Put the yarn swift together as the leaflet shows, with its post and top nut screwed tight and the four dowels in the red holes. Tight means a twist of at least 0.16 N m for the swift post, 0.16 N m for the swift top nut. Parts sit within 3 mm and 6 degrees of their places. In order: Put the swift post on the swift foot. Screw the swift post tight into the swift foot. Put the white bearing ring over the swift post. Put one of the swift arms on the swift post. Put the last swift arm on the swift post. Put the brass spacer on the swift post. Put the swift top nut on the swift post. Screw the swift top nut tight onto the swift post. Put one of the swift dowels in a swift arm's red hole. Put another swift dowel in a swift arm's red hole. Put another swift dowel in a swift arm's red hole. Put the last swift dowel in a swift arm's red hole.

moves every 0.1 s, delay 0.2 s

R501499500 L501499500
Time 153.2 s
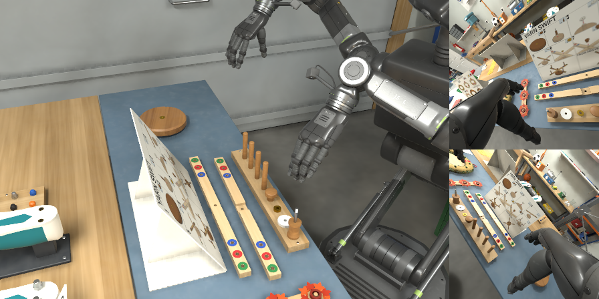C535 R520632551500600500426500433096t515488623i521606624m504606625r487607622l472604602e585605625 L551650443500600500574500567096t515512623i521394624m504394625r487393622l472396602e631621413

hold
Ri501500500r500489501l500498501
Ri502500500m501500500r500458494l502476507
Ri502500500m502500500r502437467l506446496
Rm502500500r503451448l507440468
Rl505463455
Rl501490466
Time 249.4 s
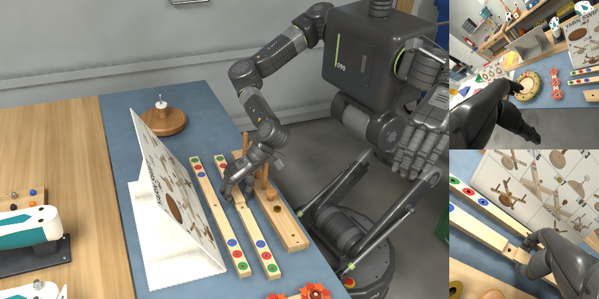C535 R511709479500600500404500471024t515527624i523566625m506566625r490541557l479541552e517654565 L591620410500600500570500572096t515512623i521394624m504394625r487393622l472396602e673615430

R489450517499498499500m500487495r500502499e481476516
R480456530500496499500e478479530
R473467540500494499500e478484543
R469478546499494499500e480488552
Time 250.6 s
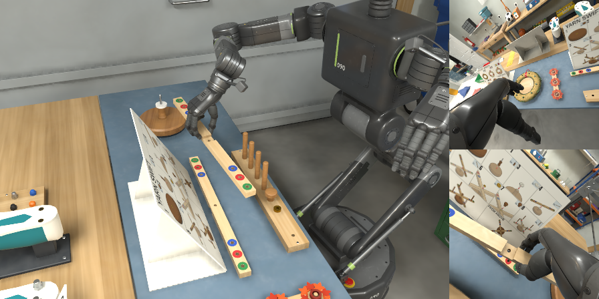C535 R483676520503600498412501452024t515527624i523566625m506566625r490543556l478542551e502636612 L591619410499600500570500572096t515512623i521394624m504394625r487393622l472396602e673615430

R466486549499493500500e513488543
R468486549499493499500e514489538
R467487549498494499500e514490533
R467486549498494499500e514490529
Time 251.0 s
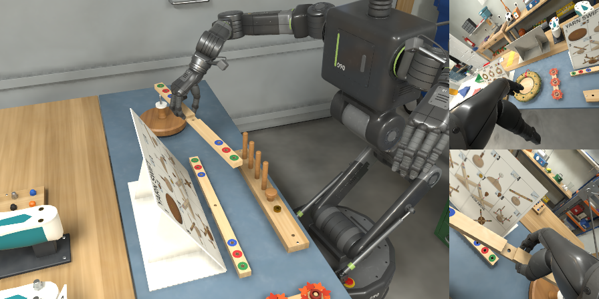C535 R469671540503600497417501444024t515527624i523566625m506566625r490543556l478542551e507631632 L591619410500600500570500572096t515512623i521394624m504394625r487393622l472396602e674615431

R467486549499493500500
R467485549499493500500
R467486548499493500500
R467487549499493499500
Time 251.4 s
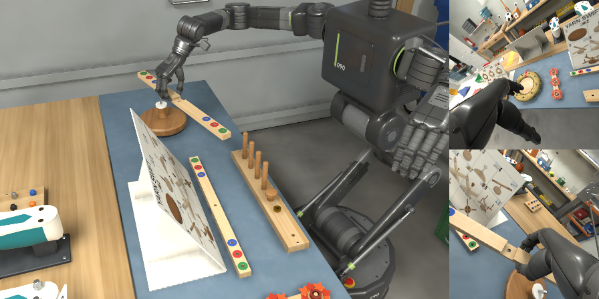C535 R456666560505600496423501436024t515527624i523566625m506566625r490543556l478542551e513627644 L591619410500600500570500572096t515512623i521394624m504394625r487393622l472396602e673615431

R468488548499493499500
R469493546499494500500
R471500542499494500500
R481512529500496500500
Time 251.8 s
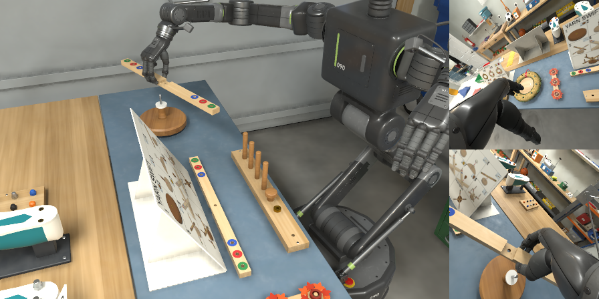C535 R442661580507600494430501429024t515527624i523566625m506566625r490543556l478542551e515626648 L591619411500600500570500572096t515512623i521394624m504394625r487393622l472396602e673615431

R492521513
R498516503
R500505500
hold
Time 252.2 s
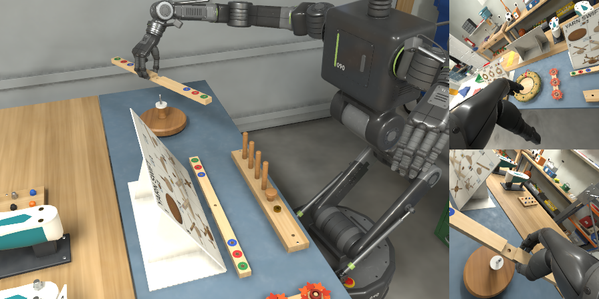C535 R434665593507600494434500425024t515527624i523566625m506566625r490543556l478542551e514628647 L591619411500600500570500572096t515512623i521394624m504394625r487393622l472396602e673615431

hold
hold
hold
hold
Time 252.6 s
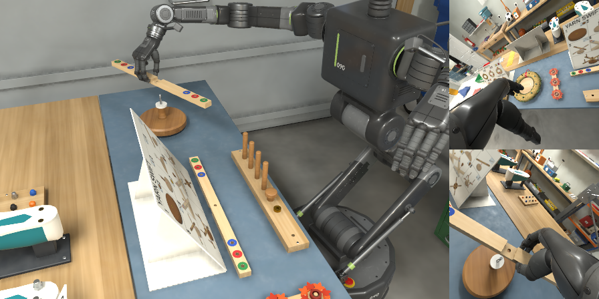C535 R434667593507600494434500425024t515527624i523566625m506566625r490543556l478542551e514628647 L591619411500600500570500572096t515512623i521394624m504394625r487393622l472396602e673615431

R501498499
hold
hold
hold
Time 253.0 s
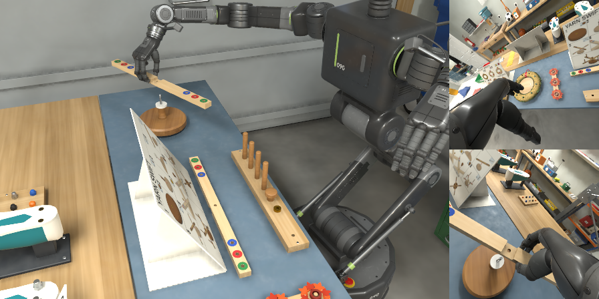C535 R434667592507600494434500425024t515527624i523566625m506566625r490543556l478542551e514628647 L591619411500600500570500572096t515512623i521394624m504394625r487393622l472396602e673615431

R501507502499499499500e501499501
R502515503
R502520503500500499500
R503518502
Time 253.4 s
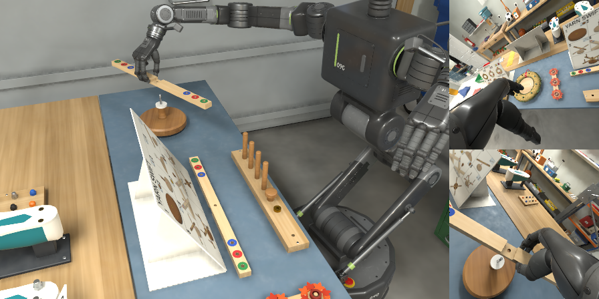C535 R434668592507600494434500425024t515527624i523566625m506566625r490543556l478542551e514628647 L591619411500600500570500572096t515512623i521394624m504394625r487393622l472396602e673615431

R502515502500500499500
R501510501
hold
hold
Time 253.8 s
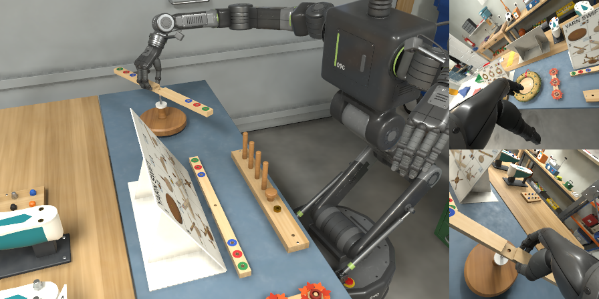C535 R435676594508599494434501425024t515527624i523566625m506566625r490543556l478542551e515630647 L591619411500600500570500572096t515512623i521394624m504394625r487393622l472396602e674615431

hold
R501500500
R501502500
R500503500i498484495m500488496
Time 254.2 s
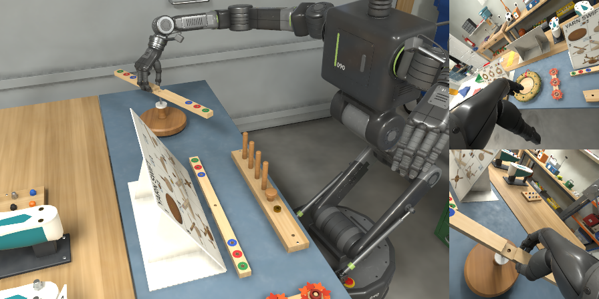C535 R435677594509599494434501425024t515527624i523566625m506566625r490543556l478542551e515631647 L591619411500600500570500572096t515512623i521394624m504394625r487393622l472396602e674615431

R500503500
R501505500
R501506500
hold
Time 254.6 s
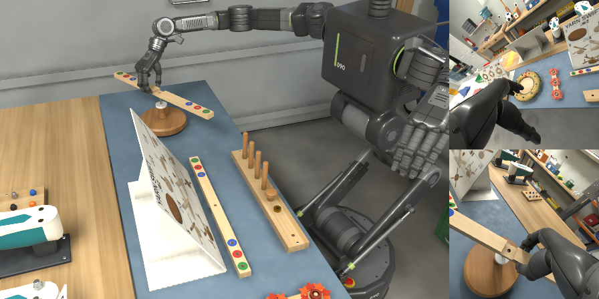C535 R435679594509599494434501425024t515527624i523566625m506566625r490543556l478542551e515631647 L591619411500600500570500572096t515512623i521394624m504394625r487393622l472396602e674615431

hold
hold
R500503500
R500508500
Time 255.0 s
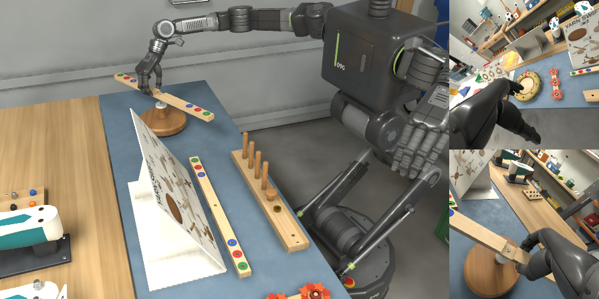C535 R435681594509599494434501425024t515527624i523566625m506566625r490543556l478542551e515632647 L591619411500600500570500572096t515512623i521394624m504394625r487393622l472396602e674615431

R501511500
R501510500
R500510500
R500509500
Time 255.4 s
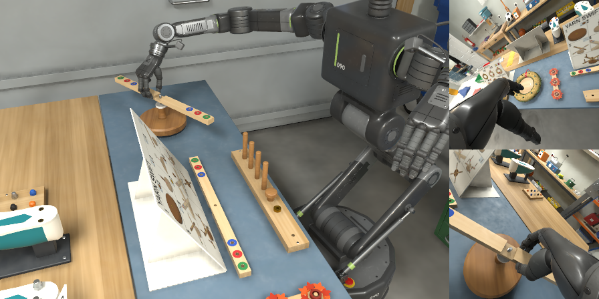C535 R435684594509599494434501425024t515527624i523566625m506566625r490543556l478542551e515633647 L591619411500600500570500572096t515512623i521394624m504394625r487393622l472396602e674615431

R501505500
R501501500
hold
hold
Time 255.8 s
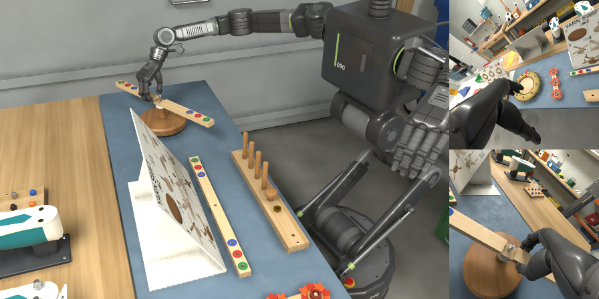C535 R435688593509599494434501424024t515527624i523566625m506566625r490543556l478542551e515634646 L591619411500600500570500572096t515512623i521394624m504394625r487393622l472396602e674615431

Rt502516496i499492498m500493498
Rt500499500i500499500m500499500
Ri500501500m500501500
Rt500499500i500502500m500502500
R500500501t500499500i500502500m500503500
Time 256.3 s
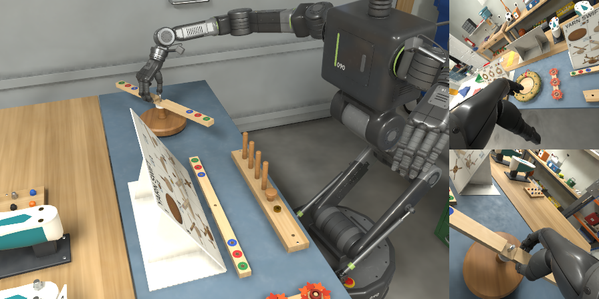C535 R435688593509599494434501425026t515526625i523567625m507567625r490543556l478542551e515634646 L591619411500600500570500572096t515512623i521394624m504394625r487393622l472396602e674615431

Rt500498500i500503500m500503500
Rt500494500i500506500m500506500r500498504l500499501
Ri500505500m500504500l501498505
Rt500497500r500498507l500499504
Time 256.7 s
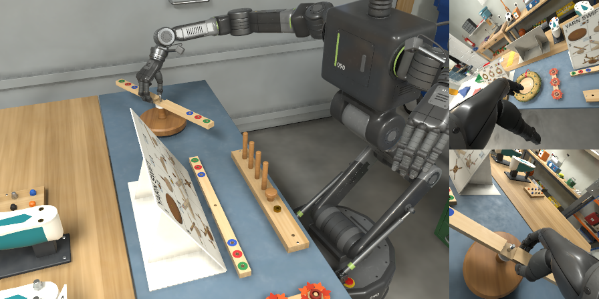C535 R435688594509599494434501424031t515524625i523569626m507570625r490543556l478542551e515634646 L591619411500600500570500572096t515512623i521394624m504394625r487393622l472396602e674615431

Rl500499502
Rr500500503l500500502
Rr500500502
Rr500500502
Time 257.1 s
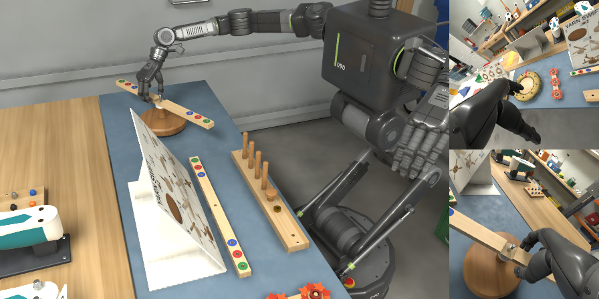C535 R435688594509599494434501425040t515519625i524574626m507574625r490540563l478540555e515634646 L591619411500600500570500572096t515512623i521394624m504394625r487393622l472396602e674615431

Rr500500502l500500502
hold
R500497500
R500486500l501500501
R501473499
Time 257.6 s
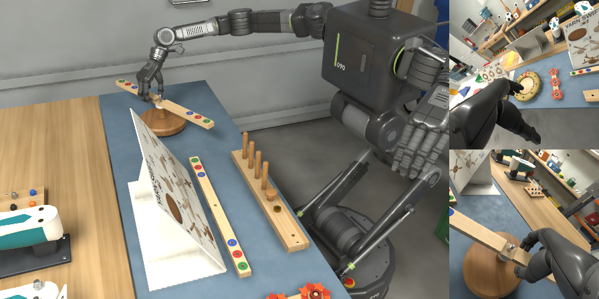C535 R435688594509599494434501425040t515519625i524574626m507574625r490541566l478540558e515634646 L591619411500600500570500572096t515512623i521394624m504394625r487393622l472396602e674615431

R504462493500501501500
R509459484501502501500
R516472469501504501500e501488504
R522490457501506502500
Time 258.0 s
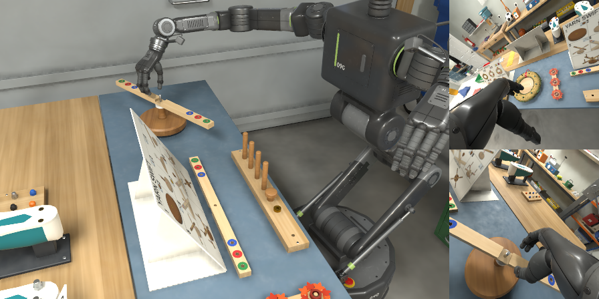C535 R435676592508600494434501425040t515519625i524574626m507574625r490541566l479540559e515632647 L591619411500600500570500572096t515512623i521394624m504394625r487393622l472396602e674615431

R525502451500506502500
R526505450500506502500
R526506450500507502500
R525505451500507502500
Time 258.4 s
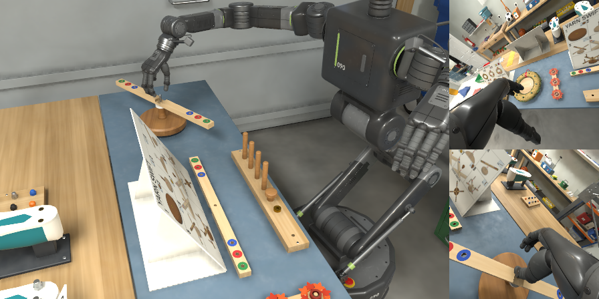C535 R444672574505600495428500431040t515519625i524574626m507574625r490541566l479540559e515629648 L591619410500600500570500572096t515512623i521394624m504394625r487393622l472396602e674615431

R525505451500507501500e488504479
R526505450500507502500
R525505451500507502500
R526506451500507502500
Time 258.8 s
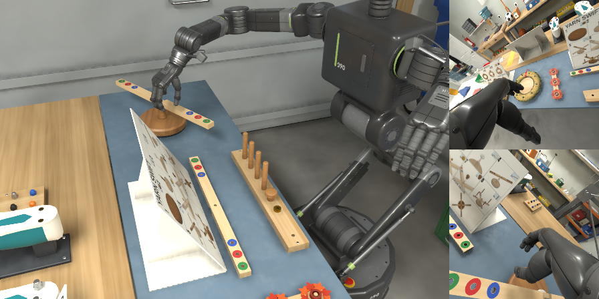C535 R455675554501600495421498438040t515519625i524574626m507574625r490541566l479540559e512631641 L591619410500600500570500572096t515512623i521394624m504394625r487393622l472396602e674615431

R526505451500507502500
R526505451500506502500
R526505451500506502500e489508455
R525506451500507502500e491507452
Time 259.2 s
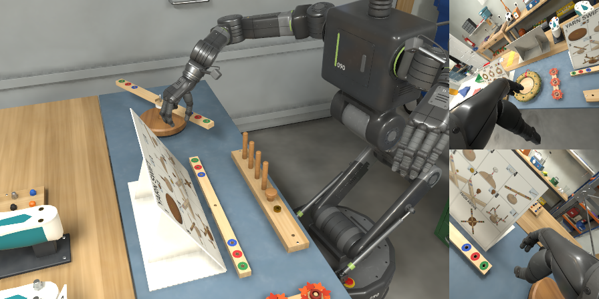C535 R465677533498600495416495446040t515519625i524574626m507574625r490541566l479540559e506635628 L591620410500600500570500572096t515512623i521394624m504394625r487393622l472396602e674615431

R525505451500507502500e495508449
R526505452500507502500e499508447
R526505452500507502500
R526506452500506503500
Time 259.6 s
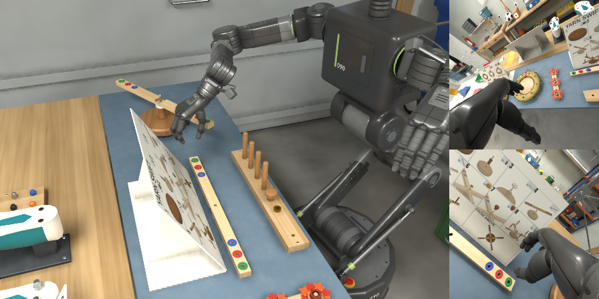C535 R475680512494600496411493455040t515519625i524574626m507574625r490541566l479540559e502639608 L591619410500600500570500572096t515512623i521394624m504394625r487393622l472396602e673615430

R525507452499506503500
R525512454499506502500e514507447
R521523461499506502500e517510454
R516533471500504502500e518515465
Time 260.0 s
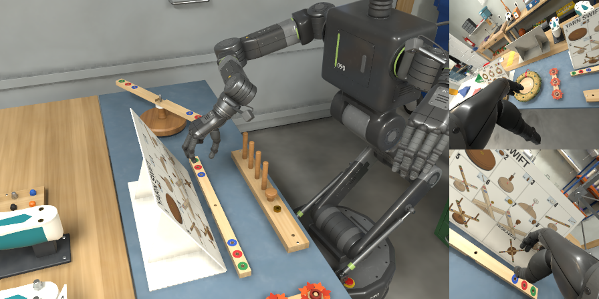C535 R486683491491599496408490463040t515519625i524574626m507574625r490541566l479540559e505643585 L591620410500600500570500572096t515512623i521394624m504394625r487393622l472396602e673615430

R510535483500502501500e515517480
R504528494e509513491
R501515500
R500505501499500500500
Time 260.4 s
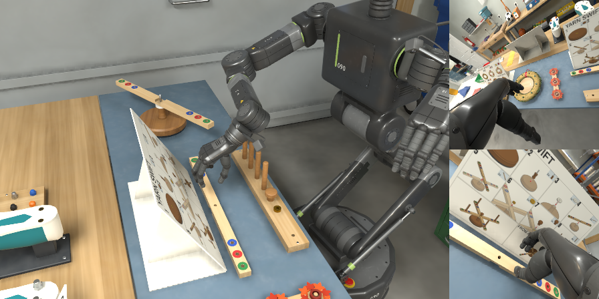C535 R491696480489599497406488468040t515519625i524574626m507574625r490541566l479540559e512648570 L591620410500600500570500572096t515512623i521394624m504394625r487393622l472396602e673615430

hold
hold
hold
hold
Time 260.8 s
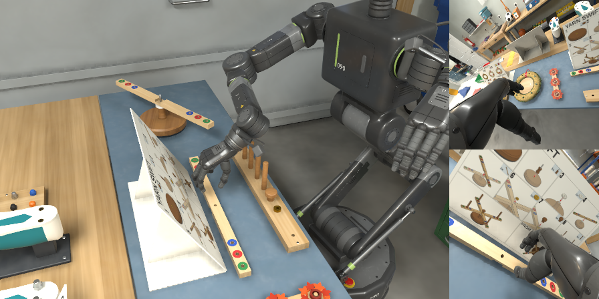C535 R491699480489599496406488468040t515519625i524574626m507574625r490541566l479540559e513650570 L591620410500600500570500572096t515512623i521394624m504394625r487393622l472396602e673615430

R500499502
R500499503
hold
hold
hold
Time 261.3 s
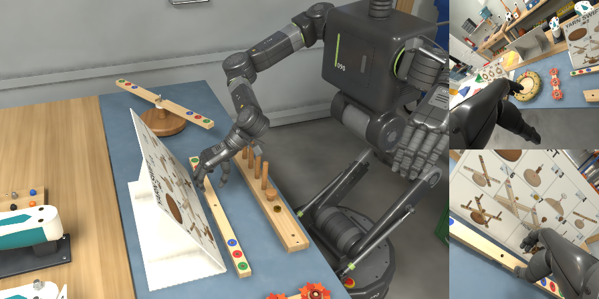C535 R491699480489599496406488468040t515519625i524574626m507574625r490541566l479540559e512650570 L591620410500600500570500572096t515512623i521394624m504394625r487393622l472396602e673615430

R500511501t500501500i500499500
R499521501500501500500
R499524501
R499517500
R501515501
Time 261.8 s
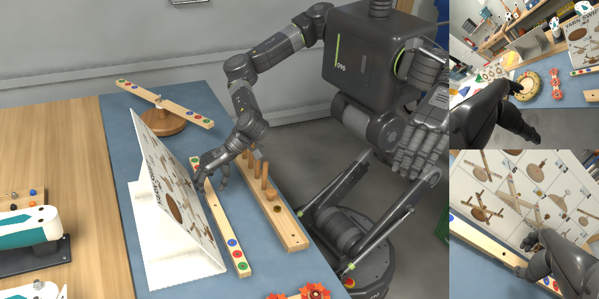C535 R491703481489599497406488469039t515520625i523574626m507574625r490541566l479540559e514652570 L591620410500600500570500572096t515512623i521394624m504394625r487393622l472396602e673615430

R501511501
R500507502
hold
hold
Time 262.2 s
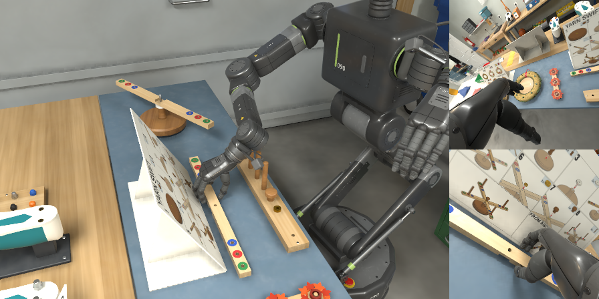C535 R491710480489599496406488469039t515520625i523573626m507574625r490541566l479540559e515655569 L591620410500600500570500572096t515512623i521394624m504394625r487393622l472396602e673615430

Rt500503500i500497500m500497500
Rt500505500i500495500m500495500
Rt500505500i500494500
Rt500505500i500494500m500495500
Rt500505500i500494500m500495500
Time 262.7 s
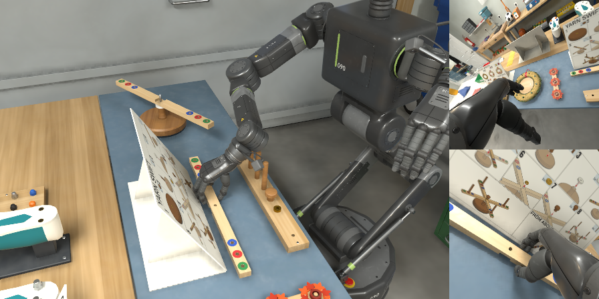C535 R491711481489599496406488469034t515522625i523571626m507571625r490541566l479540559e516656570 L591620410500600500570500572096t515512623i521394624m504394625r487393622l472396602e673615430

Rt500500499i500499500m500495500
Rt501511497i499494498m499496498r500500499
Rt502523493i499489496m499492496r500500497l500500498
Rt503532489i498485495m499488494
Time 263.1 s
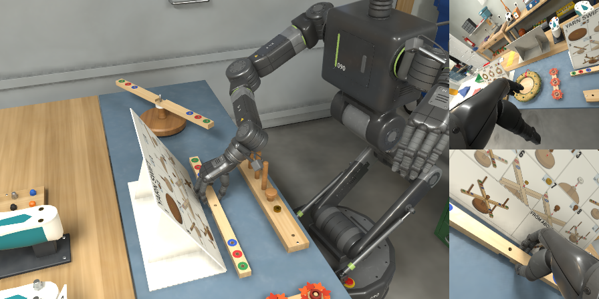C535 R491711481489599496406488469028t515524625i524566626m507566626r490541566l479540559e516655570 L591620410500600500570500572096t515512623i521394624m504394625r487393622l472396602e673615430

Rr500500497l501500497
Rr500500497
Rl501501498
Rm500487495r500500497l500500498
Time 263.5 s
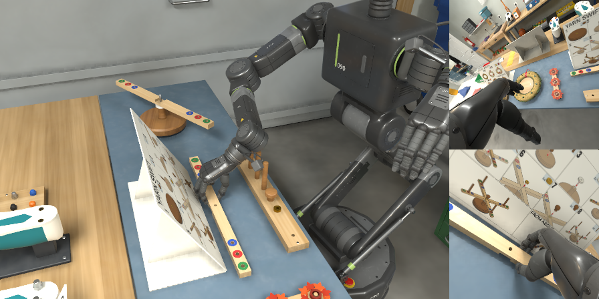C535 R491711481489599496406488469024t515526624i523565625m506566625r490540562l479540556e516656570 L591620410500600500570500572096t515512623i521394624m504394625r487393622l472396602e673615430

hold
R500496501r500501497l500500498
R500491500
R500482500e495490499
R500473501r499501498l500501498e493486500
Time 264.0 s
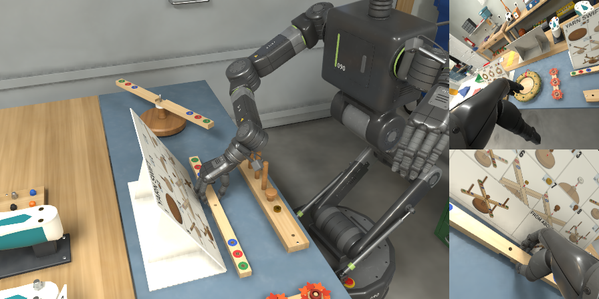C535 R491710481489599496406488469024t515526624i523565625m507566625r490541558l479540553e516656570 L591620410500600500570500572096t515512623i521394624m504394625r487393622l472396602e673615430

R500462501e491482500
R501451501e491479499
R500443501e490475499
R500440501e491473498
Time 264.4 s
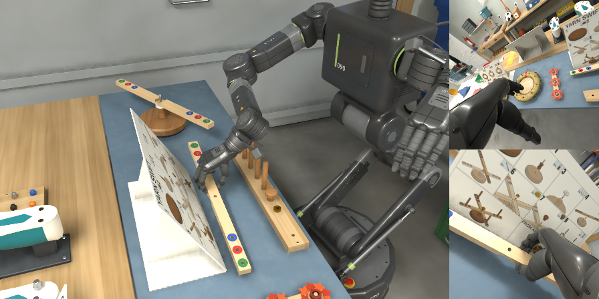C535 R491698480489599496406488469024t515526624i523565625m507566625r490542556l478541551e513651570 L591620410500600500570500572096t515512623i521394624m504394625r487393622l472396602e673615430

R499442504e492473498
R497442507e492472501
R493446516e490475509
R490452527e488478519
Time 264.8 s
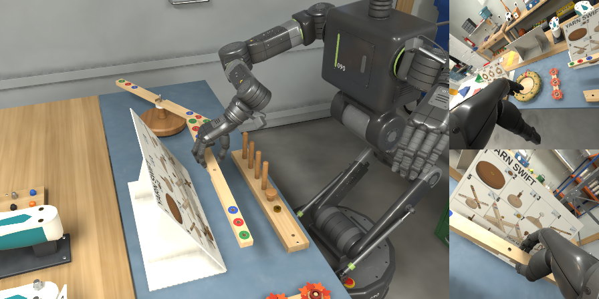C535 R491674481488599496406488469024t515526624i523565625m507566625r490542556l478541551e509640570 L591620410500600500570500572096t515512623i521394624m504394625r487393622l472396602e673615430

R485462539499501500500e486484531
R482473547499502500500e487490539
R480485552e489497545
R480493552500501500500e492500548
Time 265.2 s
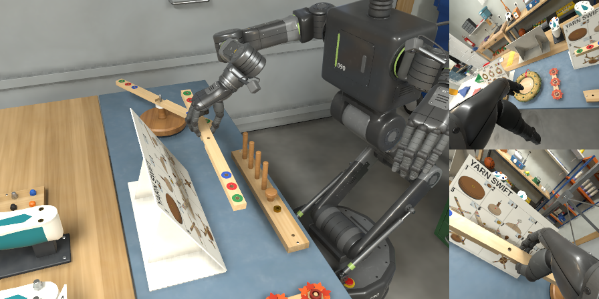C535 R486657493488599496405488470024t515526624i523565625m507566625r490542556l478541551e504631578 L591620410500600500570500572096t515512623i521394624m504394625r487393622l472396602e673615430

R480498553500501500500e496502550
R479499554500502500500e499501551
R479498554e502500551
R479499554500502499500e505500551
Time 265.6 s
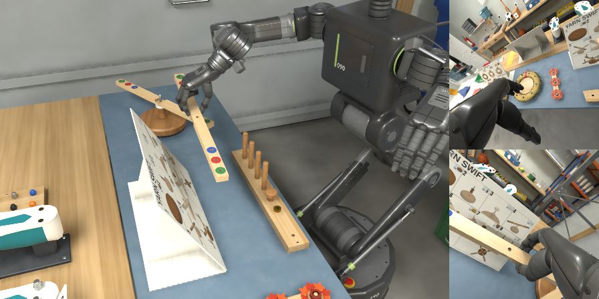C535 R477654515488599496405487472024t515526624i523565625m507566625r490542556l478541551e500631598 L591619410500600500570500572096t515512623i521394624m504394625r487393622l472396602e673615430

R479498554e509498551
R480499554500501500500e512497550
R480499553500502500500e514496547
R479499554e517496546
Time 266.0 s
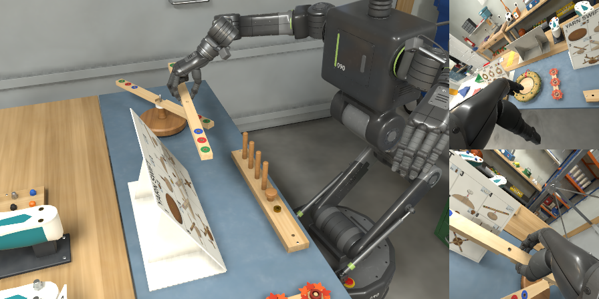C535 R469654537489599496404488474024t514526624i523565625m507566625r490542556l478541551e503631620 L591619410500600500570500572096t515512623i521394624m504394625r487393622l472396602e673615430

R478498554500503500500e519494543
R479498554499504500500
R480499553499506500500
R480499553499509500500
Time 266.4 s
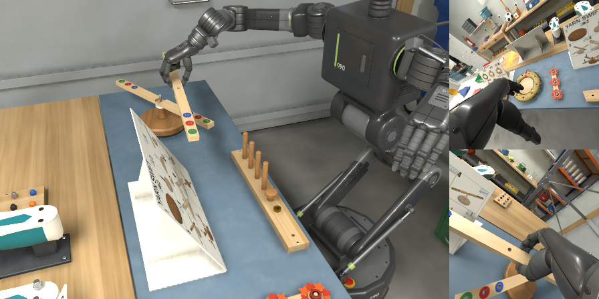C535 R460654559488599497403488477024t514526624i523565625m507566625r490542556l478541551e510629639 L591619410500600500570500572096t515512623i521394624m504394625r487393622l472396602e673615430

R480499551499513500500t505529490i498485495r500501499l500501500
R482499546499517500500
R485499536499519500500
R489499528499519500500
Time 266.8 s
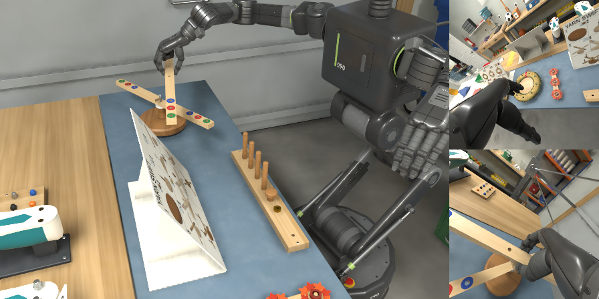C535 R452654581488599497401488492024t515526624i523565625m507566625r490542556l478542551e518626652 L591619411500600500570500572096t515512623i521394624m504394625r487393622l472396602e673615431

R492498519499519501500
R495498513499519501500
R497499508498520500500e493499492
R498499506498519500500
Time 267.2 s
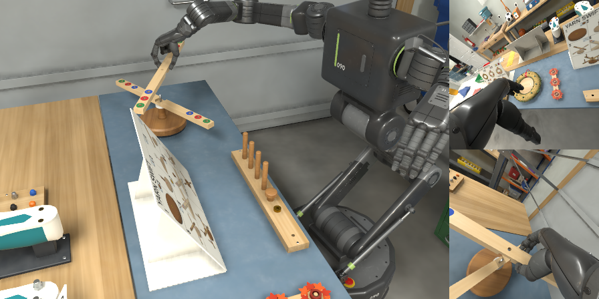C535 R448654592487599499403487519024t516526624i523565625m507565625r490543556l478542551e519626654 L591619411500600500570500572096t515512623i521394624m504394625r487393622l472396602e673615431

R498499504499519501500
R498499504499519501500
R499505504499519500500
R499516504498518500500
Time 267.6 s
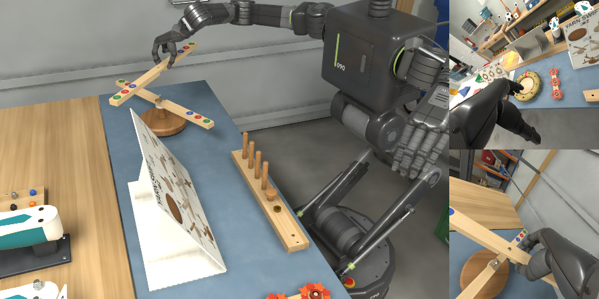C535 R446654594486599500412487546024t516526624i523565625m507565625r490543556l478542551e516626650 L591619411500600500570500572096t515512623i521394624m504394625r487393622l472396602e673615430

R499525503499513501500
R500528502500507501500
R500522501
R500510500
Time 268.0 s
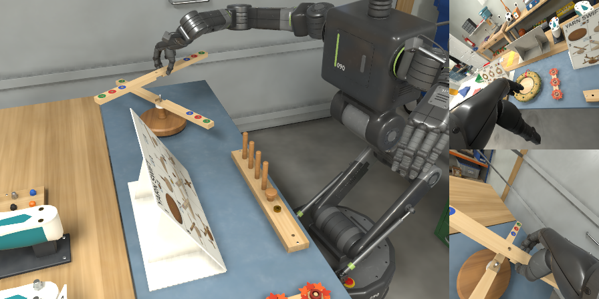C535 R446662595485599502424488564024t516526624i523565625m507565625r490543556l478542551e514629645 L591619410500600500570500572096t515512623i521394624m504394625r487393622l472396602e673615430

hold
R501498500499500500500
Rt502530489m499488495
hold
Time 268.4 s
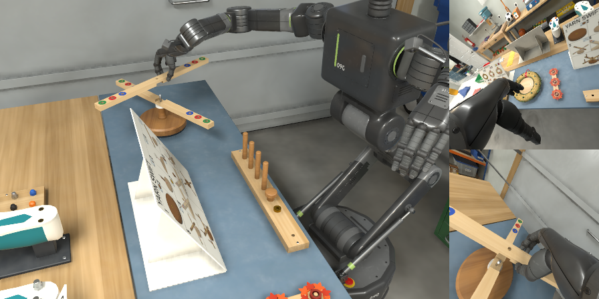C535 R446666595485599502425488565024t516526624i523565625m507565625r490543556l478542551e514632645 L591619411500600500570500572096t515512623i521394624m504394625r487393622l472396602e673615430

hold
hold
R500499500
hold
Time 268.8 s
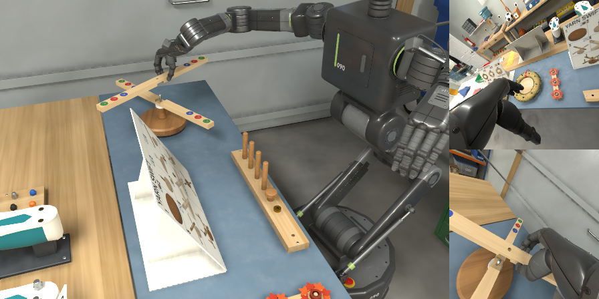C535 R446666595486599501425488565024t515526624i523565625m507566625r490543556l478542551e514632645 L591619410500600500570500572096t515512623i521394624m504394625r487393622l472396602e673615430

hold
R501508499499500500500
R502518499498500500500
R503525500498501499500
R503523501498501499500
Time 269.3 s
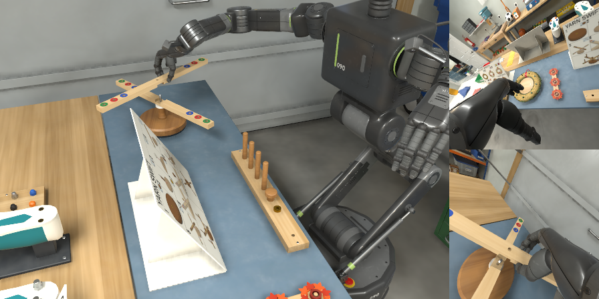C535 R446669595486599500425489565024t515526624i523565625m507566625r490543556l478542551e514632645 L591619410500600500570500572096t515512623i521394624m504394625r487393622l472396602e673615430

R502519500
R501512500499500500500
R501506500
hold
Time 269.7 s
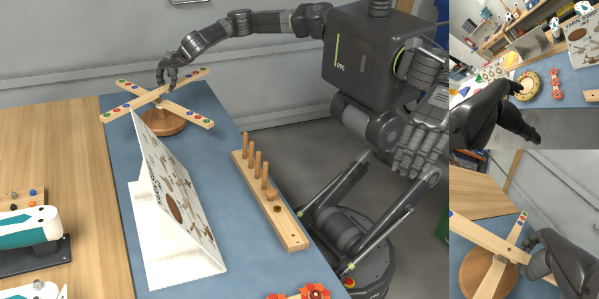C535 R447678595487599499425491566024t515526624i523565625m507566625r490543556l478542551e515635646 L591619411500600500570500572096t515512623i521394624m504394625r487393622l472396602e673615430

hold
hold
R500500501
R500502501499501501500
R500503501
